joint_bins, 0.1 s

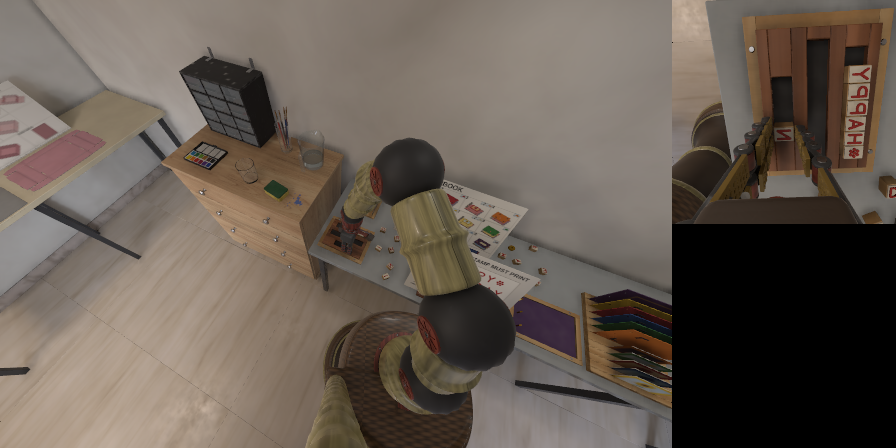R joints -24 19 43 97 0 20 -47, 468 191 41, 0 0 -100, 94 -34 0, 30. Torso joints 285. Base. Camera 43 202 960, 50 6 -86, 12 -99 0

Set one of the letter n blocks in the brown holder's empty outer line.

128 128 128 128 128 128 128 78 128 128 128 128
